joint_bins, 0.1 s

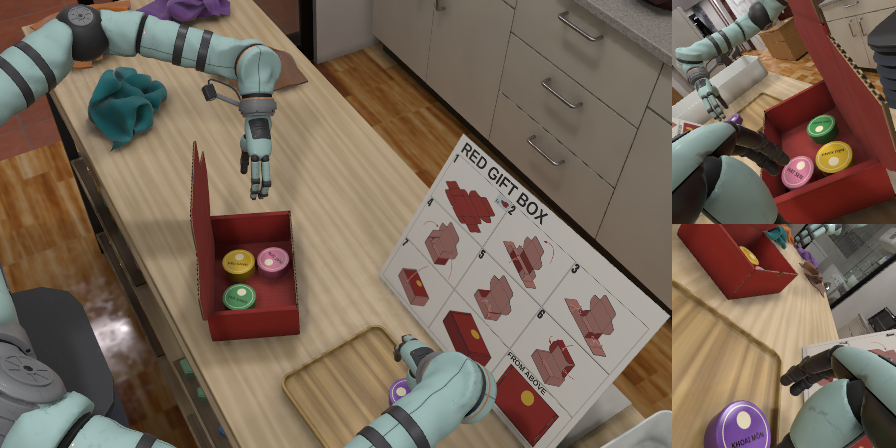R joints 53 59 -31 67 134 -92 -40, 569 -319 918, 3 10 -99, 26 96 11, 72, tips 12 -3 105, 18 82 106, 4 81 105. L joints 97 51 -97 67 -52 87 81, 525 130 974, -26 -5 -96, 13 99 -8, 62, tips 12 -2 104, 18 -76 105, 4 -76 105. Torso joints 235. Base. Camera 180 -770 1897, 34 59 -74, 87 -50 0

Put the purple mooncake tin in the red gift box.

126 125 128 125 125 130 124 216 128 126 128 128 128 128 128 128 128 128 128 128 128 128 128 128 196 128 128 128 128 128 128 128 128 128 128 128 128 128
